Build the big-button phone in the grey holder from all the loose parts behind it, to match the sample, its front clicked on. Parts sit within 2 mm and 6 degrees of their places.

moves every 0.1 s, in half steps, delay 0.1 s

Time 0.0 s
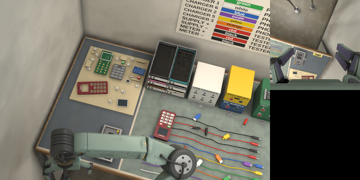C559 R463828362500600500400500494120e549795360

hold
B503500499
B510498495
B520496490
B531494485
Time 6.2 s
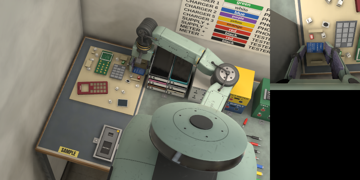C559 R526875499494599488405498531057e603822454

hold
hold
R503502499500500500495
hold
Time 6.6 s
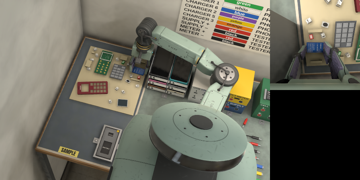C559 R526875499494599488405498530052e603821455

hold
hold
R500492500
R498478495
R490458477501504498500
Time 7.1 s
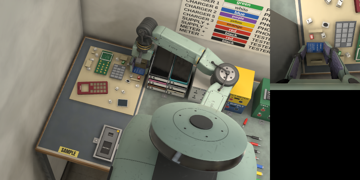C559 R526874499494599488405498530052e603821454

R482448452499508497500
R473456427500524496500
R467474408501542494500
R461488398499554493500
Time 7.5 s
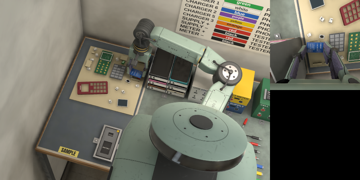C559 R522865487495599490409500542052e604815453

R459496397499558493500e500454487
R461500398501560494500
R461500394501560494500
R461498398500558496500e481486506
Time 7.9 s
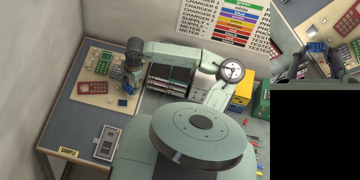C559 R514864465497600494435503576052e604806450

R459500397500560496500e474496516
R458500395500562496500e464500522
R460500396502560496500e450500526
R461500398502560496500e441502530
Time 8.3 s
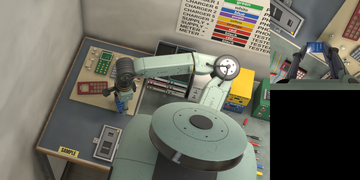C559 R506864443498600496473503596052e598802452

R460500400502558496500e429502533
R459502397502558496500e414504534
R461506398503552499500e406496528
R462514401503536499500e398502528
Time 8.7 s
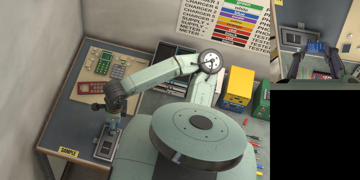C559 R498864422500600499515501599052e583802458

R464524409500520500500e395514524
R475534435e422518516
R488536467e461510506
R495528488e485510503
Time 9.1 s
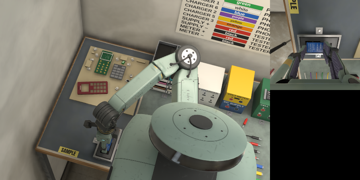C559 R492870406501600501527499596052e563803462

R499514497e496508503
hold
R499502502
hold
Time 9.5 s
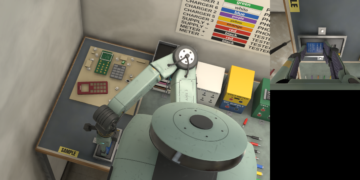C559 R492873405500600500527500596052e561805463

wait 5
R500502500
hold
R497502501500500500510
R497500501500500500504
hold
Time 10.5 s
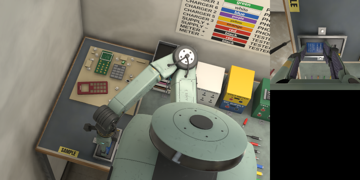C559 R492873405500600500527500596052e561805463

hold
hold
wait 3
R502488501
R503476506500498500468
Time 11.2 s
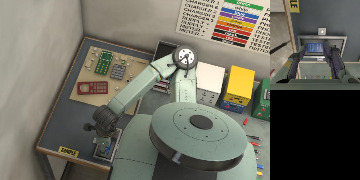C559 R492873405500600500527500596056e561805463

R509462530500494500500
R516458556500486500500
R524468583500468500500
R529480601500450500500
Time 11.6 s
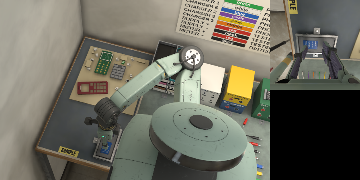C559 R493866411500600500523500597043e568804462

R530494606501442498500e572562500
R531498609501438498500e564556495
R533502610501436498500e565524484
R531502609503436499500e557512482
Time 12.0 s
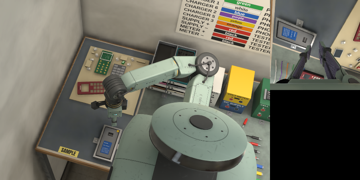C559 R499863433500600499483501599024e584816462

R531500609503436499500e550502481
R531502609502438501500e540494480
R533500610502436501500e531500484
R530502606503440499500e523492487
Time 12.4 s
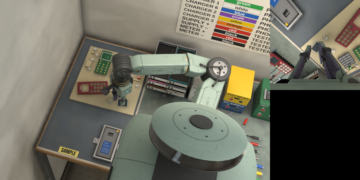C559 R506863456500600499441501581024e595817458

R530508606503450499500e514492491
R529514601503462499500
R523520577502480501500
R515524553
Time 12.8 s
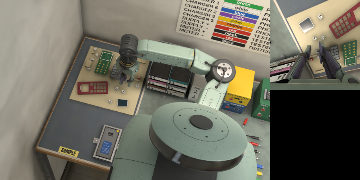C559 R512865478500600499416500554024e598817456

R508520529
R502514510
hold
R500502500
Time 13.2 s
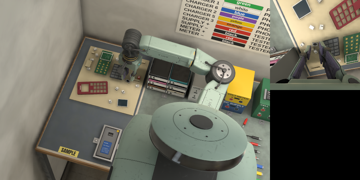C559 R514869485500600500414500552024e599820457

hold
hold
hold
R498508499
R498518499
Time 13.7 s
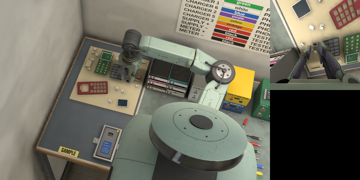C559 R514869485500600500414500552024e599820457

R498528499
R500530500
R501524498
R500514500
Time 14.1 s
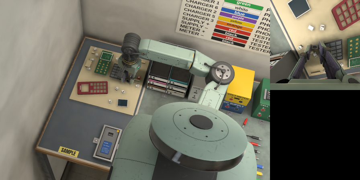C559 R514875485500600500414500552024e599822457

R500506500
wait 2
R500502500
R500500500
R500498500
R500498500500500500492
hold
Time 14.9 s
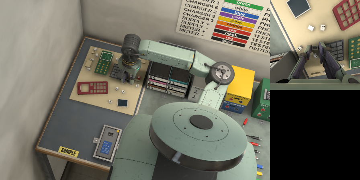C559 R514875485500600500414500552024e599823457

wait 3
R500500500500500500496
hold
hold
R500488500
